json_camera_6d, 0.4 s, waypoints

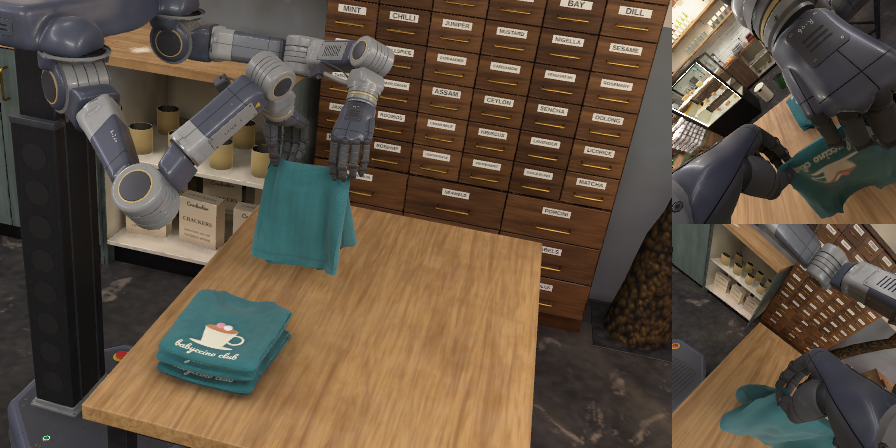R -120 -128 1567, -9 88 46, 25 -43 87, 0, tips 15 44 121, 22 59 125, 4 60 124, -13 56 122, -27 58 109. L 8 -102 1542, -10 90 43, 25 -40 88, 2, tips 16 -42 123, 22 -59 125, 4 -58 125, -12 -53 121, -28 -55 109. Base. Camera 1642, 9 -89 -44
{"right": {"position": [-0.120, -0.128, 1.567], "rotation": [-0.964, -0.196, 0.182, 0.250, -0.425, 0.870], "gripper": 0.000, "thumb": [0.015, 0.044, 0.121], "index": [0.022, 0.059, 0.125], "middle": [0.004, 0.060, 0.124], "ring": [-0.013, 0.056, 0.122], "little": [-0.027, 0.058, 0.109]}, "left": {"position": [0.008, -0.102, 1.542], "rotation": [-0.964, -0.194, 0.184, 0.249, -0.399, 0.882], "gripper": 0.002, "thumb": [0.016, -0.042, 0.123], "index": [0.022, -0.059, 0.125], "middle": [0.004, -0.058, 0.125], "ring": [-0.012, -0.053, 0.121], "little": [-0.028, -0.055, 0.109]}, "base": [0.000, 0.000, 0.000]}

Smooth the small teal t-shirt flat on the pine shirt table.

{"right": {"position": [-0.118, -0.105, 1.543], "rotation": [-0.964, -0.195, 0.181, 0.250, -0.422, 0.871], "gripper": 0.000, "thumb": [0.017, 0.057, 0.115], "index": [0.021, 0.048, 0.121], "middle": [0.004, 0.058, 0.123], "ring": [-0.013, 0.056, 0.122], "little": [-0.027, 0.058, 0.109]}, "left": {"position": [0.011, -0.080, 1.517], "rotation": [-0.964, -0.191, 0.185, 0.249, -0.398, 0.883], "gripper": 0.000, "thumb": [0.017, -0.058, 0.115], "index": [0.021, -0.046, 0.120], "middle": [0.004, -0.053, 0.123], "ring": [-0.012, -0.054, 0.121], "little": [-0.028, -0.055, 0.109]}, "base": [0.000, 0.000, 0.000]}
